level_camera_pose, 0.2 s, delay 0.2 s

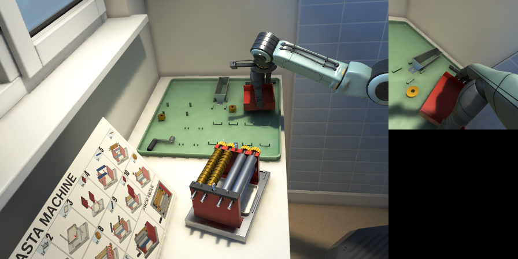R 161 661 1090, 2 100 -1, 12 1 99, 115, tips 19 -16 146, 27 130 146, 5 130 147, -16 130 143. Base. Camera 720, -7 59 81, 99 11 0
R540665523502600499512501599115t500500500i500500500m500500500r500500500 B500500500

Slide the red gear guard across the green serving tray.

R540671522502600499518501598112t498532504i499480505m500489501r500494502
